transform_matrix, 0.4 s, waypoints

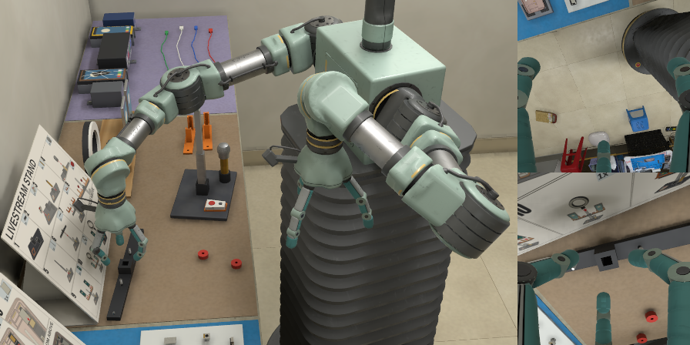R 621 -39 874, 0 0 -100, -92 -39 0, 63, tips 0 -39 146, 34 20 146, -34 19 146. L 303 350 1188, 0 0 -100, 0 -100 0, 142, tips 0 82 147, 71 -41 147, -71 -41 147. Base. Camera 715 1197 1959, -27 -76 -59, -94 34 -1
right matrix: 0.391 -0.921 0.003 0.621 -0.921 -0.391 -0.002 -0.039 0.003 -0.002 -1.000 0.874; gripper: 0.063; thumb: 0.000 -0.039 0.146; index: 0.034 0.020 0.146; middle: -0.034 0.019 0.146
left matrix: 1.000 0.001 -0.003 0.303 0.001 -1.000 -0.002 0.350 -0.003 0.002 -1.000 1.188; gripper: 0.142; thumb: 0.000 0.082 0.147; index: 0.071 -0.041 0.147; middle: -0.071 -0.041 0.147
base: 0.000 0.000 0.000

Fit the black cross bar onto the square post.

right matrix: 0.390 -0.921 0.002 0.619 -0.921 -0.390 -0.002 -0.039 0.003 -0.001 -1.000 0.837; gripper: 0.062; index: 0.034 0.019 0.146
left matrix: 1.000 0.001 -0.003 0.303 0.001 -1.000 -0.002 0.350 -0.003 0.002 -1.000 1.189
